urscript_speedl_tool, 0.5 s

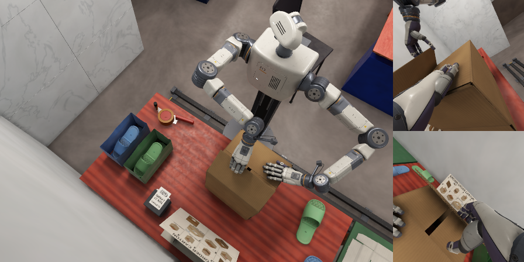R 212 1276 387, 0 100 -1, -42 -1 -91, 72, tips 15 5 125, 21 93 125, 4 90 125, -13 90 122, -28 92 108. L 426 1422 365, -32 94 13, 86 34 -37, 30, tips 55 -104 75, 27 -143 96, 6 -154 102, -16 -144 98, -40 -123 85. Base. Camera 1718, -1 92 40, 100 1 0

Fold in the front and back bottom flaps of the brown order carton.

speedl(in_tool([0.015, -0.059, 0.142, 0.00, 0.00, 0.00]), a=5) # right
rq_move(76) # right
set_thumb([0.000, 0.000, 0.000]) # right
set_index([0.000, -0.007, 0.001]) # right
set_middle([0.000, 0.000, 0.000]) # right
set_ring([0.000, 0.000, 0.000]) # right
set_little([0.000, 0.000, 0.000]) # right
speedl(in_tool([0.000, 0.000, 0.000, 0.00, 0.00, 0.00]), a=5) # left
rq_move(215) # left
set_thumb([0.000, 0.000, 0.000]) # left
set_index([0.000, 0.000, 0.000]) # left
set_middle([-0.003, 0.000, 0.001]) # left
set_ring([-0.002, -0.001, -0.001]) # left
set_little([0.000, 0.000, 0.000]) # left
set_base([0.000, 0.000, 0.000])
